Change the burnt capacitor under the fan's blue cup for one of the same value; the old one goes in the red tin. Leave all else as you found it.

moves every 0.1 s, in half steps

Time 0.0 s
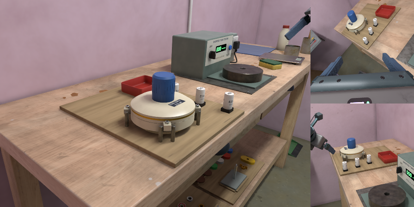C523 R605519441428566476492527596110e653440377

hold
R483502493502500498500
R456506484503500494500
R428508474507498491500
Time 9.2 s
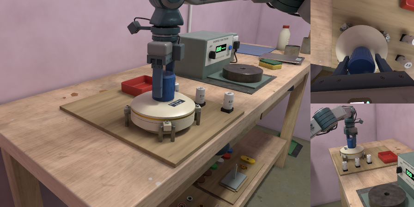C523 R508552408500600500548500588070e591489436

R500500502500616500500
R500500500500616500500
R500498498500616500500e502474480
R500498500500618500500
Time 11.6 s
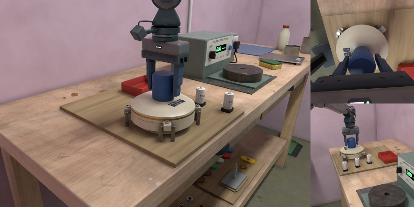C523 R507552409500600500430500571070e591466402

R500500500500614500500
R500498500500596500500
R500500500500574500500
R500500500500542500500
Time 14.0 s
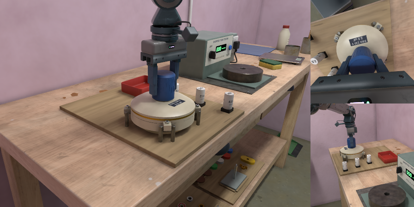C523 R507552408500600501431500428057e592469412

R502500502498382500500
R502500502498382500500
R502500502498384498500
R502500502498384498500e501522536
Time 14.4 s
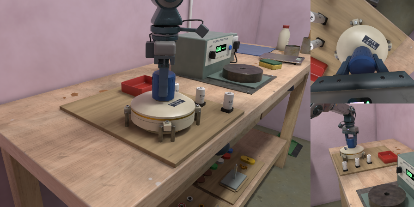C523 R507552408499600501507501400057e592472417

R502500504498384498500
R502500504498384498500
R502500504498384498500e499526532
R502500504498382498500
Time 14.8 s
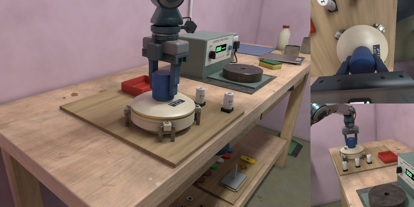C523 R507552408499600500579501438057e593476424

R502500504500382498500
R502500504500384498500e497528530
R502500504500384498500
R502500504500384498500
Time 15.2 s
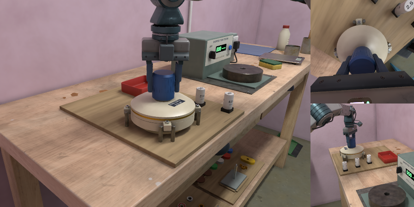C523 R507551408499600500598501517057e592481430

R502500504500384498500
R503500506500384498500e496532522
R503500506500382500500
R503500506500382500500
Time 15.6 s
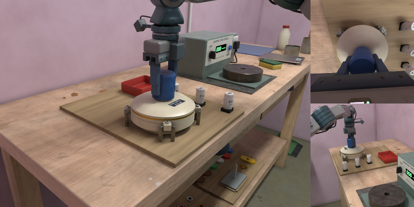C523 R507551408500600500553500585057e592487434

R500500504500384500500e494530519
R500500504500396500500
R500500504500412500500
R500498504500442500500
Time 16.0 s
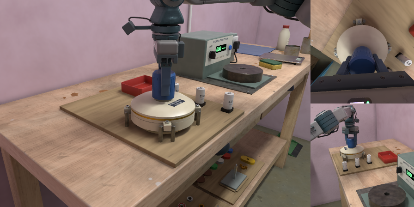C523 R507551408500600500486500599057e590492437

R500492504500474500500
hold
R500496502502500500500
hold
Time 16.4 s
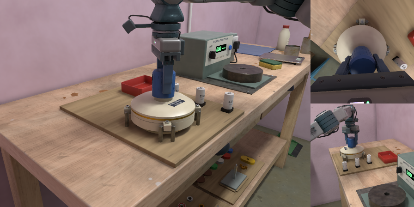C523 R507550409500600500481500598060e591492438

R502500500500500500490
R502500500500500500490
R500500504502500500490
R500480502502500500490
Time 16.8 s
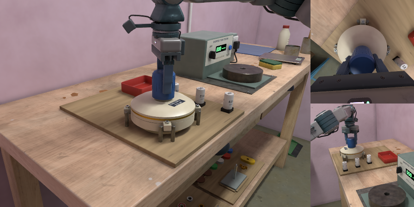C523 R508550408500600500480500598057e591492438

R500450502500502500490e501484490
R495426490e492478477
R485420471500500500500e481478462
R471448444
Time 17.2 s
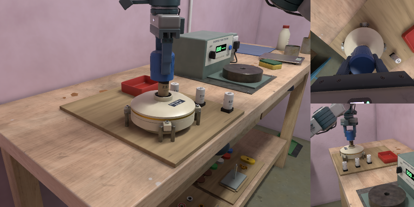C523 R506535405500600500481500598057e590488433

R459492421
R450528408
R447538402
R450538404500500500500e439536427
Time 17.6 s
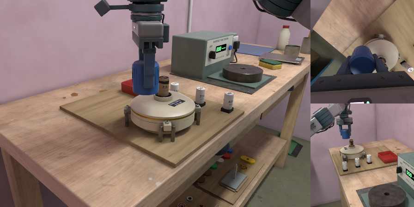C523 R496540386500600500481500598057e578491420

R452540406e443542427
R457554417
R464570435
R479586462
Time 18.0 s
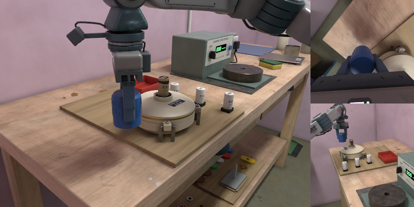C523 R487553370500600500481500598057e568500406

R489596483
R498592496
R500580500e493536517
R502558500e495530514
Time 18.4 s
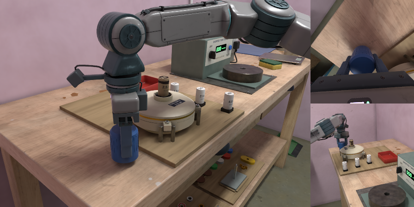C523 R486571369500600500481500598057e565507407

R500536500
R500516500
hold
hold
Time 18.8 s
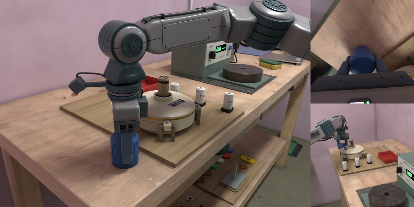C523 R487573369499600501481499598057e565509408

R500512500498500498518
hold
hold
hold
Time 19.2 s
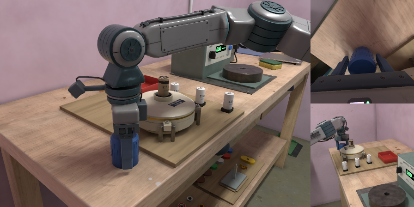C523 R486574369500600500481500598075e565510408

R500490502
R500464502
R500432500
R500404498
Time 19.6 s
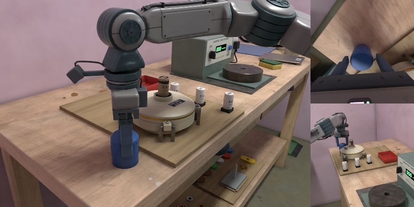C523 R486565369500600500481500598075e566507407

R502394500e508462481
R507390507500504502500
R514396521501510506495
R526416544501518512500
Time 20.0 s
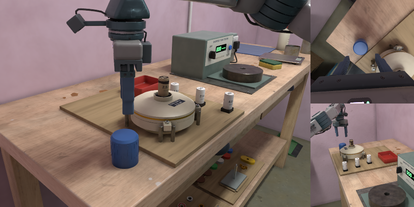C523 R488543371497600500485499599070e569497405

R538440565501526516496
R545468578502532518500e572446588
R547486578502532520496e578454586
R545496576502532520500e581458577
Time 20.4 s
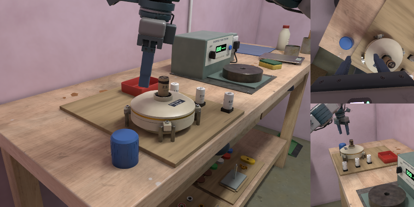C523 R496537385485599503504498600062e583486422

R547496578502534520496e582458565
R547496578502534518500
R545496576502532518497
R538496565501526516500
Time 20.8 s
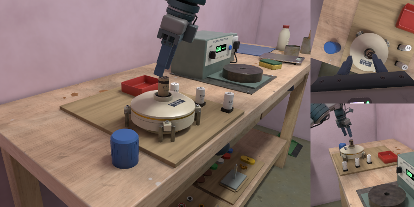C523 R507536403472595510531499595055e601477434

R530498550501520512500
R516500527501512506500
hold
hold
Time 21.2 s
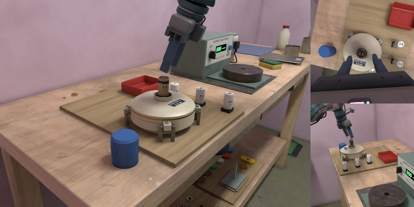C523 R510536408468594512537500593055e608473436

hold
R490536501e485518507
R482572502e473532512
R480580504e471534511
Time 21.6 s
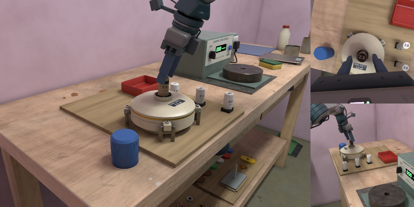C523 R507546408469594512537500593055e605477437

R484556503e479526508
R492528503
R496510500
hold
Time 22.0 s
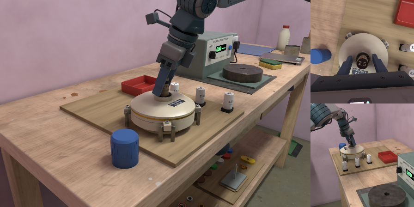C523 R506551408469594512537500593055e602480438

R502498500500500500460
R500500500500500500460
R500500500500500500460
R500500500500500500490
R500498500500500500490
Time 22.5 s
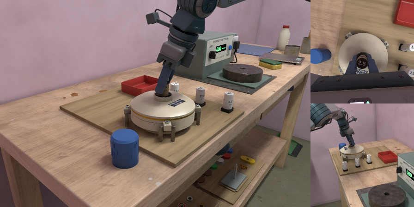C523 R506551408469594512537500593026e602480438

R500488500500500500490
R500474500
R500448500
R500430500
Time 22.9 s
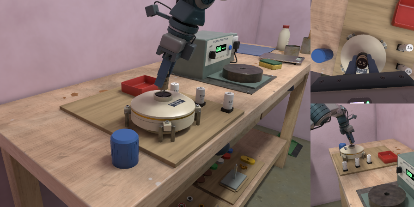C523 R506544408469594512537500593026e603478437

R502452500
R500486500
R500500500
hold
